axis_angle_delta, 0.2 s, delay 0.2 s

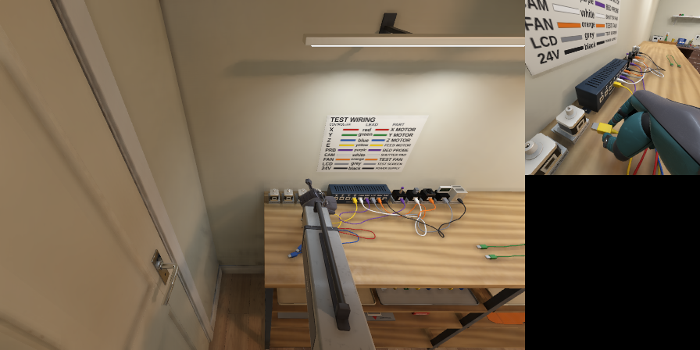R 663 -336 913, 53 -7 -84, -20 -98 -5, 0, tips 15 35 121, 16 62 122, 7 32 71, -8 29 65, -17 31 57. Base. Camera 35 145 1704, 74 -23 -64, -30 -95 0

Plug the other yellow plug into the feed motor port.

position: 1.5 0.2 -1.6; rotation: 0.08 -0.07 -0.99 5.3; thumb: 0.1 0.7 -0.3; index: 0.2 -0.8 -0.2; middle: 0.0 0.0 0.0; ring: 0.0 0.0 -0.2; little: 0.1 0.0 0.1
base: 0.0 0.0 0.0
